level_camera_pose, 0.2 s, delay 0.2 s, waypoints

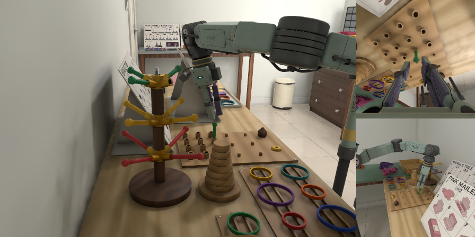R 110 290 868, 23 97 -11, 42 1 91, 28. Base. Camera 399, 0 34 94, 100 0 0
R527573467523597489542501591028 B500500500

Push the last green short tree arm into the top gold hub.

R528574467523597489542500591028
